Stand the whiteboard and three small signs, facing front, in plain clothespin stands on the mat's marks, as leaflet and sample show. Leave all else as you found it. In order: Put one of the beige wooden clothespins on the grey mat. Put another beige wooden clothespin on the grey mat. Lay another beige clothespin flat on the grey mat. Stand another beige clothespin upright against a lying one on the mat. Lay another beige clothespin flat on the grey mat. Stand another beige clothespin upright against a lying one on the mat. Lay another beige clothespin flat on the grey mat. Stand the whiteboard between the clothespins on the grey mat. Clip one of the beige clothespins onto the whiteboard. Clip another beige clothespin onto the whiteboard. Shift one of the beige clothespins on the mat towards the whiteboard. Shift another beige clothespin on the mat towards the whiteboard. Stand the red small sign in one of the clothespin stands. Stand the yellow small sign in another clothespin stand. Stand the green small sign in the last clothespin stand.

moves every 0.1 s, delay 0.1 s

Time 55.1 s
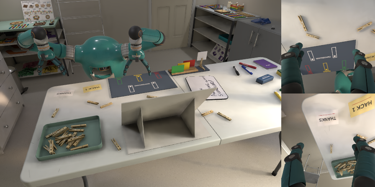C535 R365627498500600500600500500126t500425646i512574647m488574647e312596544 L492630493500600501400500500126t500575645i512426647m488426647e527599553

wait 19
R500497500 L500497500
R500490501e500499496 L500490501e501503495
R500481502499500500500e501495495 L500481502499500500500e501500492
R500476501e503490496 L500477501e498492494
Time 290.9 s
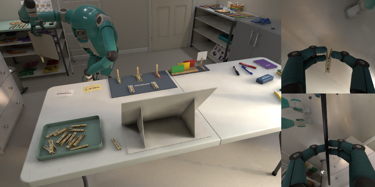C535 R299607621500600500453500411001t500489630i512507630m488506631e255581671 L381744611500600499582501557010t500516629i512489630m488489630e440642596

R500484500e503479506 L501484501e497477505
R500487500e503481507 L501488501e496480506
R500492500500500499500e502487505 L501492501e497486504
R500496500501500499500e501495502 L501496502e498492501
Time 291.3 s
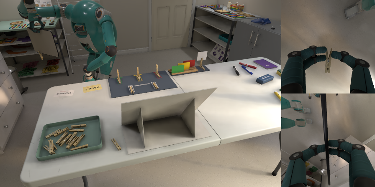C535 R299601621501600500454500411001t500489630i512507630m488506631e256573674 L382739611500600499582501557010t500516629i512489630m488489630e439634599

R500499500 L501498503501500500500e499497500
hold
hold
R500498500
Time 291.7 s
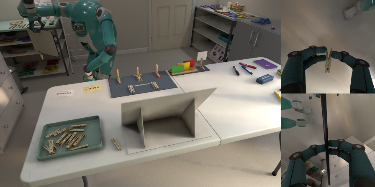C535 R299602621501600501454501411001t500489630i512507630m488506631e256573674 L382738612500600500582500557010t500516629i512489630m488489630e439633599

hold
hold
R500496500 L500491497500492500500
R500493500e500491501 L501481493500481500500
R501490501e500486502 L502471490500471500500
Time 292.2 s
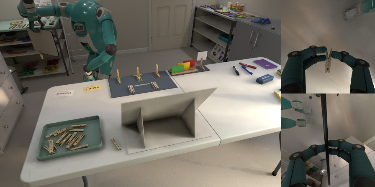C535 R299600620501600501454501411001t500489630i512507630m488506631e256571674 L382734611500600500574500567010t500516629i512489630m488489630e441632598

R501489501e500486503 L503464488500463500500
R500488500e501486502 L503460486500459500500t500494497
R500488500e501487502 L503460487500459500500
R500488501e501487502 L503461487500459500500
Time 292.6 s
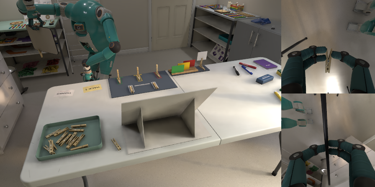C535 R300596621501600501453501411001t500489630i512507630m488506631e256566675 L384718605500600500525500597010t500515629i512489630m488489630e450626597

R501487501e501485503 L503460487500459500500
R501488501e502485502 L504460487500459500500
R500488500e502489501 L503460487500459500500
R500487500e502488502 L503460487500458500500
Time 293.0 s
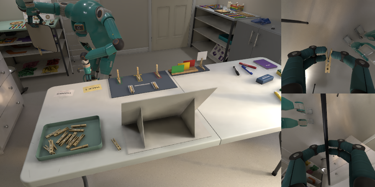C535 R300591621501600501453501411001t500489630i512507630m488506631e257560676 L385701600500600500464500593010t500515629i512489630m488488630e456621596

R500488501e502487503 L503460487500458500500
R501488501e502487503 L503460488500459500500
R501488500499500501500e503487502 L503459488500459501500
R500489500e502487504 L504461489500459500500
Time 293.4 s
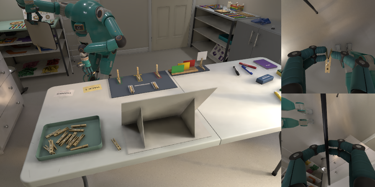C535 R300586621500600501453501412001t500489630i512507630m488506631e258555676 L386683594500600500416500554010t500515629i512489630m488488630e461615595

R500486500e502486505 L503459489500459500500
R500489501e503488502 L504460491501459500500
R501488501e503488502 L503459490501458501500
R501488500e503489502 L503460490500459500500
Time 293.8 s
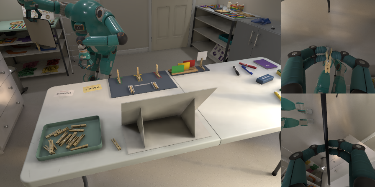C535 R300581621500600500453500412001t500489630i512507630m488506631e259549678 L388665590500600500400500495010t500515629i512489630m488488630e463609594

R500488500e503489503 L504459490500459500500e499492497
R500489500e504489503 L504460490500459500500e501481493
R500489501e504489503 L504461491501459500500e502467490
R501488501e504488504 L503461491501462500500e502469492
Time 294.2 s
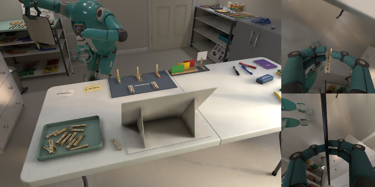C535 R300577621500600500454500411001t500489630i512507630m488506631e260546679 L389650586500600499417499445010t500515629i512489630m488488630e463604593

R500490500e503490503 L503467493501466500500e501476495
R500493500e503492503 L502476495500475500500e502477497
R500494500t500517489m500483487e502492504 L501483496500483500500e502482498
Re501495503 L501492498500491500500
